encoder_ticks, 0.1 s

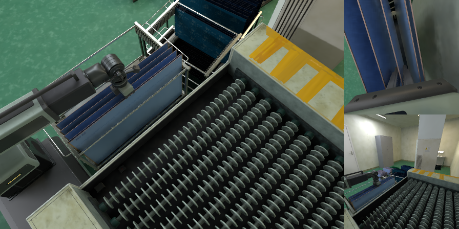R joints -84 133 0 -89 -6, 119 654 735, 0 2 -100, 100 0 0, 12. Torso joints 491. Camera 663 463 1737, -31 26 -91, 68 73 -2
1094,133,2052,1038,1979,12,491

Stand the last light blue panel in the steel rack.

1096,120,2060,1109,1976,12,491
